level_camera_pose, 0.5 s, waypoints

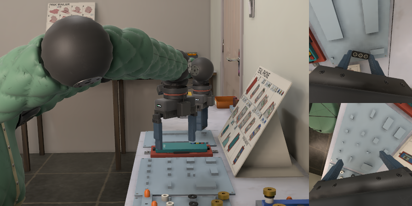R 50 340 1218, 0 100 0, 78 0 62, 110. L 165 402 1642, 0 100 0, 42 0 91, 51. Camera 1269, 0 19 98, 100 3 0
R513585555500600500578500562110 L541601661500600500542500591051

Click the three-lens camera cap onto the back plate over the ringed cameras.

L537600640500600500585500552048
